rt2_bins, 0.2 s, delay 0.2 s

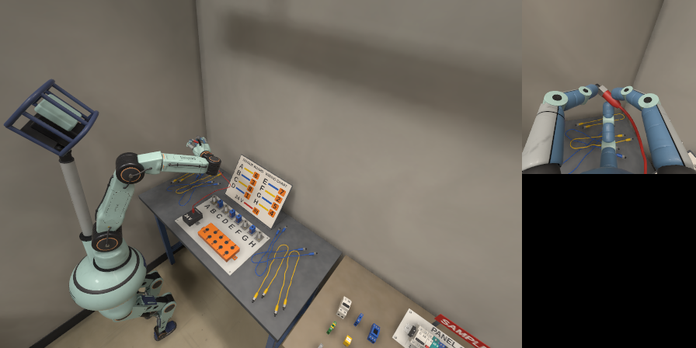R 524 114 459, 21 98 -5, 91 -22 -34, 20, tips 0 -27 147, 12 5 146, -13 6 146. Base. Camera -3 -928 1191, 55 54 -64, 74 -67 7

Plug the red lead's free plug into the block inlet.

0 125 121 138 141 123 120 246 128 128 128 128 128 128 128 128 128 128 128 128
